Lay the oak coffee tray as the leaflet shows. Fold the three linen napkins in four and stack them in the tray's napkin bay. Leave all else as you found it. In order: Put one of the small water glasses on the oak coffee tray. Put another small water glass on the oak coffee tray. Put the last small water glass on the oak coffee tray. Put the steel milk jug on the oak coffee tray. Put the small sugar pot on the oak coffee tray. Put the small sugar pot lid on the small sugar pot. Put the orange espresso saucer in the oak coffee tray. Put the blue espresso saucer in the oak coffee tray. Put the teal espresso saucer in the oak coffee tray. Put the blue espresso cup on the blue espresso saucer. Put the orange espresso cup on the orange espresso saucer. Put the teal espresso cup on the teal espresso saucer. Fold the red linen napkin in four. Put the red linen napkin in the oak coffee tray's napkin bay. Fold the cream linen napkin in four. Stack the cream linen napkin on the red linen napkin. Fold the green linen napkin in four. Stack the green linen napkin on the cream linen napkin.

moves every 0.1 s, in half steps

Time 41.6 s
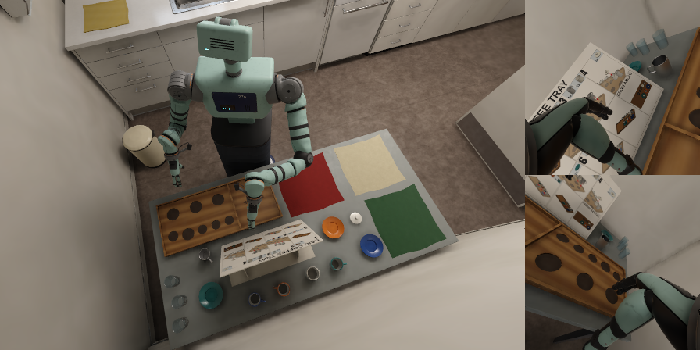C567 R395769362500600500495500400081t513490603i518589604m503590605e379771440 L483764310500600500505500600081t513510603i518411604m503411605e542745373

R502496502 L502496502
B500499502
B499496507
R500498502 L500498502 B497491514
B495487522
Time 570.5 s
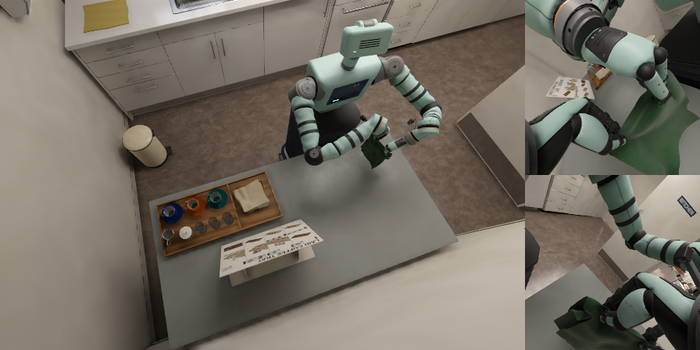C567 R639759408500600501595500531000t512527605i517539604m505541606e553739374 L646759387500600500595500532000t515472605i518461605m504463605e708749442

hold
hold
B500498500
B500492500
B500484500
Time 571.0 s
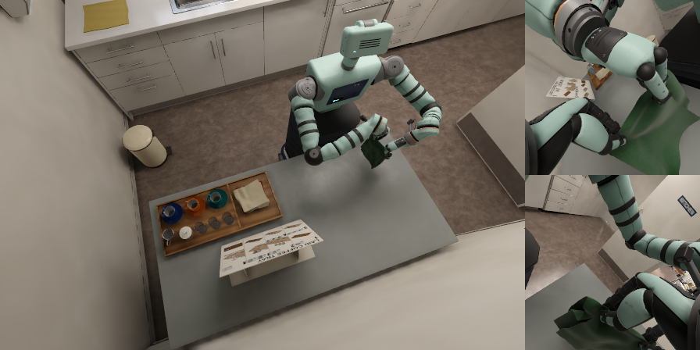C567 R639759408500600500595500531000t512527605i517539604m505541606e552739373 L646759387499600500595501532000t515472605i518461605m504463605e707749442

B500475500
B500467500
B500460499
R494496501 B500453499
B500448500
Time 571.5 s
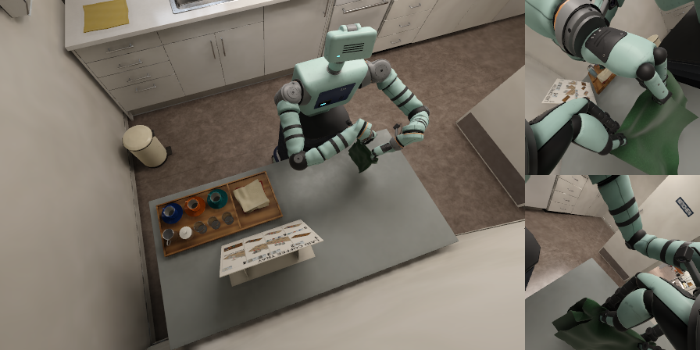C567 R619759401500600501595500531000t512527605i517539604m505541606e533739367 L626759380500600500595500532000t515472605i518461605m504463605e688749435

B500443500
B500438499
B500435499
B500433499
B500431499
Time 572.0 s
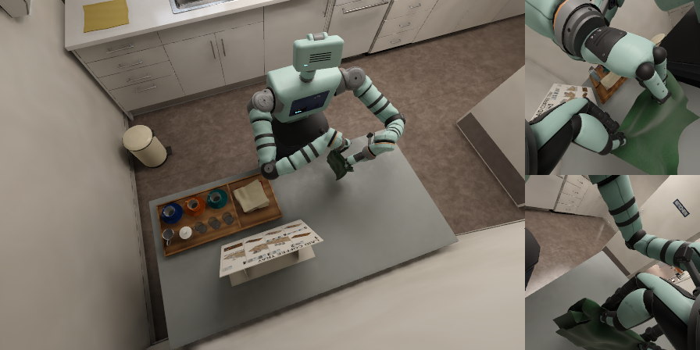C567 R586759390500600501595500531000t512527605i517539604m505541606e500738356 L593759368500600500595500532000t515472605i518461605m504463605e655749424

B500431499
B500432499
B500434499
B500436500
B500440500
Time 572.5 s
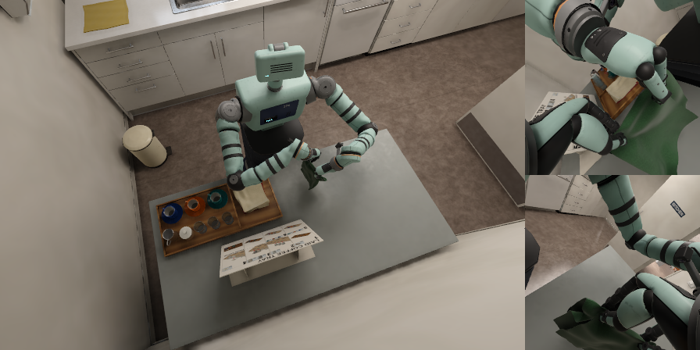C567 R550759377500600501595499531000t512527605i517539604m505541606e465738344 L557759356500600500595500531000t515472605i518461605m504463605e620749411

B500445499
B500450499
B500456500
B500463500
B500471499
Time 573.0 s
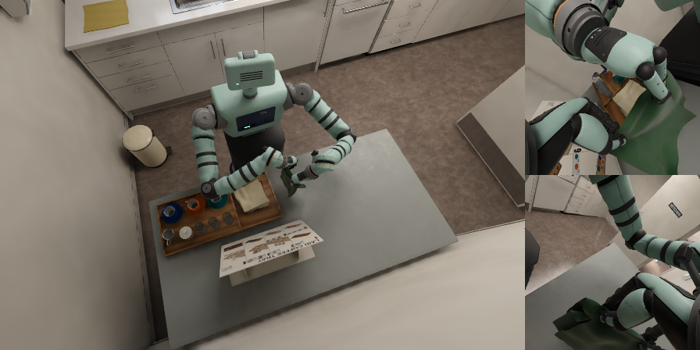C567 R525759368501600501595499531000t512527605i517539604m505541606e439738335 L532759347500600500595500531000t515472605i518461605m504463605e595749403

B500479499
B500487500
B500494500
hold
hold
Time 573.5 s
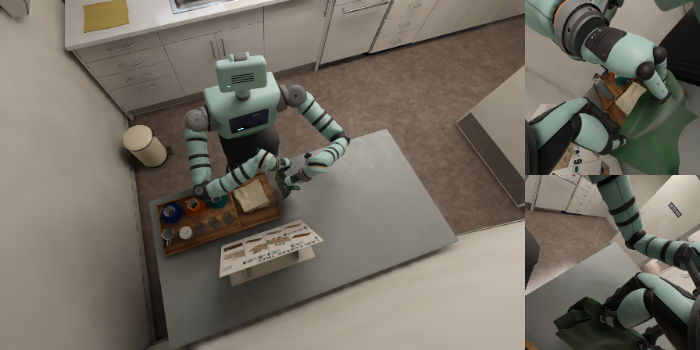C567 R519759366500600501595499530000t512527605i517539604m505541606e433738333 L526759345500600500595500531000t515472605i518461605m504463605e589749400

hold
hold
hold
hold
hold
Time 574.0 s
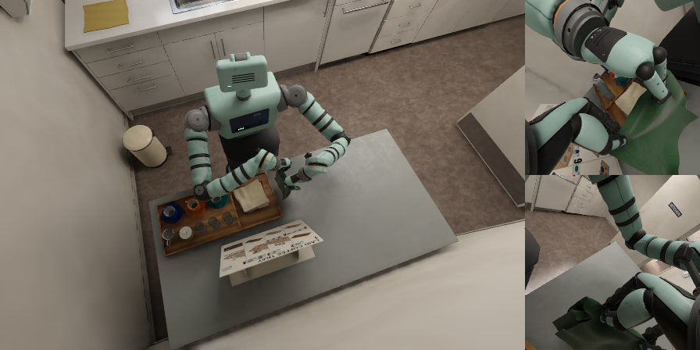C567 R519759367500600501595499530000t512527605i517539604m505541606e433738333 L526759345500600500595500531000t515472605i518461605m504463605e589749400

hold
hold
hold
hold
hold
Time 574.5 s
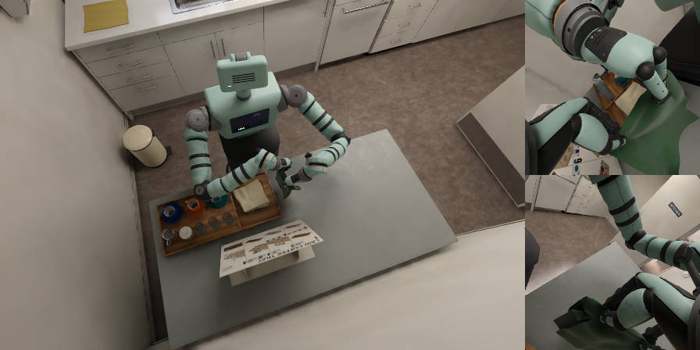C567 R519759367500600501595500530000t512527605i517539604m505541606e433738333 L526759345500600500595500531000t515472605i518461605m504463605e589749400

hold
hold
hold
hold
hold
R498502502 L498502502
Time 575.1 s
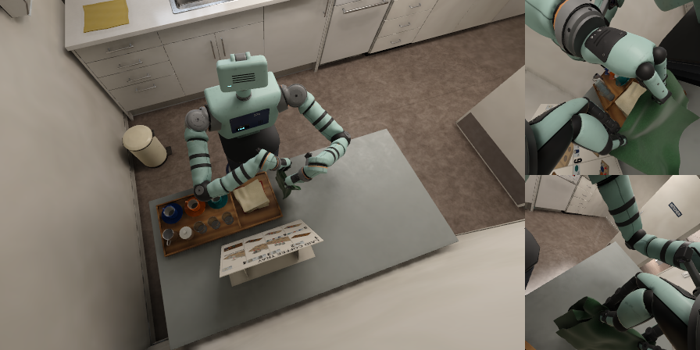C567 R519759367500600501595500530000t512527605i517539604m505541606e433738333 L526759345500600500595500531000t515472605i518461605m504463605e589749400

R495508503 L495508503
R493516503 L493516503
R493520503 L493520503
R493524505 L493524503
R491528504500498500500 L493528503
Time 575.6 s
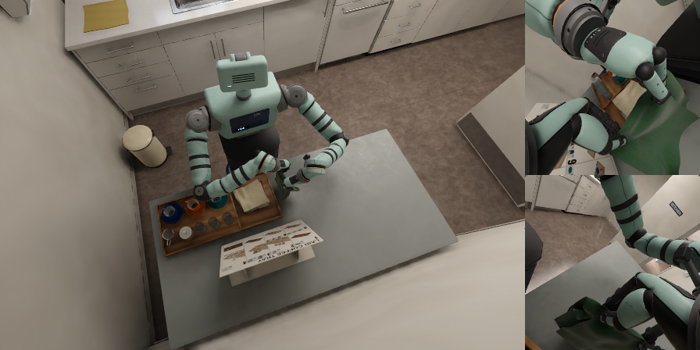C567 R518765367500600501595499530000t512527605i517539604m505541606e431742334 L525765346500600500595500531000t515472605i518461605m504463605e588753402

R491528502 L491528502
R491528502 L491526504
R489526502 L489524502498498500500
R485522501498500500500 L486522499
R480516498 L480514498
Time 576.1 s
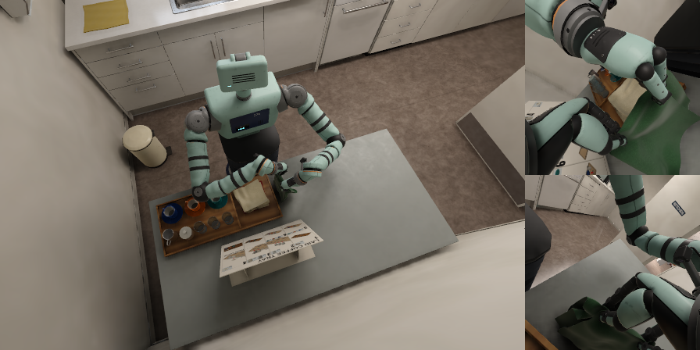C567 R516773367500600500595499531000t512527605i517539604m505541606e428748336 L523773346500600500595500532000t515472605i518461605m504463605e586758403

R474510495 L476508496e480514488
R471506492 L473506493
R469502492 L469502492
R469500492e471508505 L469500492
R469502492 L469500492
